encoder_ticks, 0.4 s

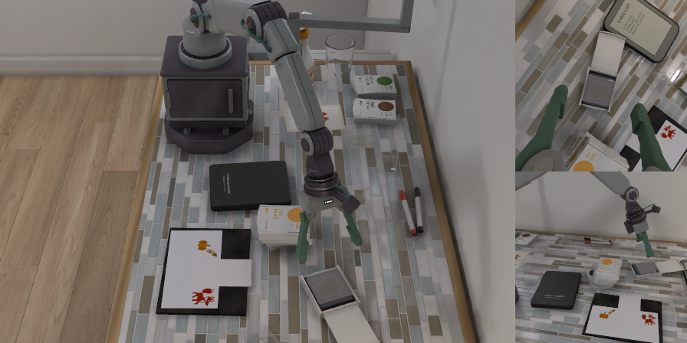R joints -28 61 71 -4 28 -170, 531 268 126, 32 13 -94, 36 -93 0, 100. Camera 1559 163 1229, -75 -2 -66, -2 100 -1
1734,2741,2859,1998,2363,113,100

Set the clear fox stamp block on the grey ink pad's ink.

done
